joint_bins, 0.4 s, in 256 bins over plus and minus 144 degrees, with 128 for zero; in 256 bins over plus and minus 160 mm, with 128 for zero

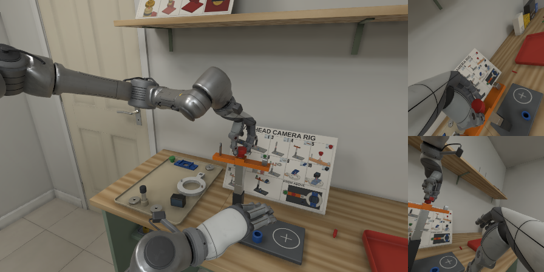R joints 32 17 -50 84 -28 -21 87, 709 78 224, 46 59 -66, 75 14 64, 104, tips 9 -10 133, 25 112 135, 6 113 135, -11 113 131. L joints 55 50 -51 101 37 -100 92, 721 309 310, 0 -2 -100, -74 -67 1, 30, tips 15 -26 134, 25 -72 136, 7 -73 135, -11 -44 71. Torso joints 860. Base. Camera 640 -343 624, -5 92 -38, 100 5 -1

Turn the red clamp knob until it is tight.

128 128 128 128 128 128 128 255 128 128 128 128 128 128 128 128 128 128 128 128 128 128 128 128 128 127 129 33 128 124 127 128 130 127 128 130 127 128 128 128 128 128 128 128
